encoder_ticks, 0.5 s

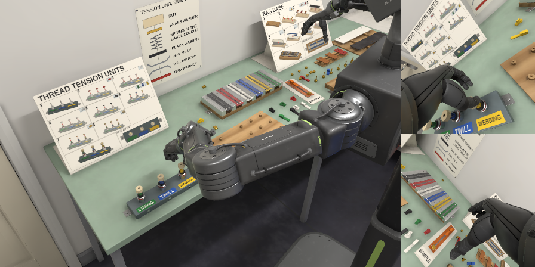R joints 34 91 -20 126 -103 71 -142, 442 -359 290, 0 0 -100, 100 0 0, 81, tips 13 -10 103, 18 89 104, 3 90 105, -11 90 102, -24 88 86. L joints 89 73 -115 111 44 -42 63, 505 338 85, 0 0 -100, -100 -2 0, 27, tips 19 -21 104, 20 -60 105, 6 -61 106, -8 -34 55, -18 -33 50. Torso joints 779. Base. Camera -157 873 933, 54 -53 -65, -72 -69 -4
2430,3082,1824,3481,873,2855,434,81,13,-10,103,18,89,104,3,90,105,-11,90,102,-24,88,86,3062,2882,739,3310,2546,1568,2764,27,19,-21,104,20,-60,105,6,-61,106,-8,-34,55,-18,-33,50,779,0,0,2048

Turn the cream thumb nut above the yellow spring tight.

2430,3080,1824,3478,872,2855,431,81,13,-10,103,18,89,104,3,90,105,-11,90,102,-24,88,86,3053,2842,757,3237,2573,1557,2782,32,8,-17,104,20,-60,105,6,-61,106,-8,-34,55,-18,-33,49,779,0,0,2048
